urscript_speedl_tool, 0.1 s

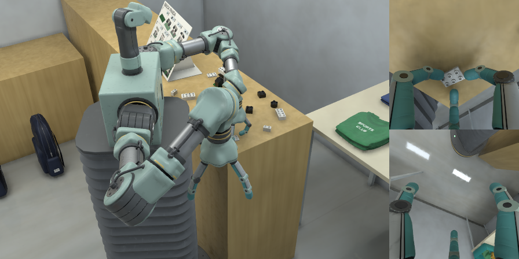R 25 757 791, 0 100 0, 88 0 48, 142, tips 0 -82 147, 71 41 147, -71 41 147. L 109 1083 1404, 0 100 1, 97 0 26, 42, tips 0 29 132, 25 -15 133, -25 -14 132. Base. Camera 2048, -3 59 80, 100 5 0

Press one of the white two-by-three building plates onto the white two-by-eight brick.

speedl(in_tool([0.000, 0.000, 0.000, 0.00, 0.00, 0.00]), a=5) # right
rq_move(0) # right
set_thumb([0.000, 0.000, 0.000]) # right
set_index([0.000, 0.000, 0.000]) # right
set_middle([0.000, 0.000, 0.000]) # right
speedl(in_tool([-0.005, 0.005, 0.020, 0.00, 0.00, 0.00]), a=5) # left
rq_move(179) # left
set_thumb([0.000, 0.000, 0.000]) # left
set_index([0.000, 0.000, 0.000]) # left
set_middle([0.000, 0.000, 0.000]) # left
set_base([0.000, 0.000, 0.00])
